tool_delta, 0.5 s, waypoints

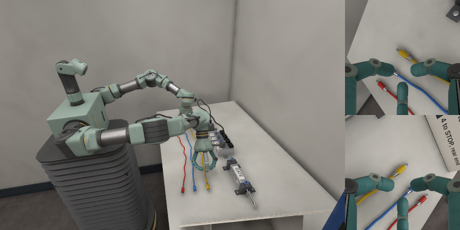R 96 646 595, 2 81 -58, -86 -28 -42, 28, tips 0 -22 132, 19 11 133, -19 11 132. L 24 647 1126, -11 81 57, 93 28 -23, 28, tips 0 22 132, 19 -11 133, -19 -11 133. Base. Camera 718, -5 49 87, 100 9 0

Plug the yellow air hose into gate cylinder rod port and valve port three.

R491496567496502500501t500500500i500500500m500500500 L493506567508500493501t500500500i499500500m500500500 B500500500
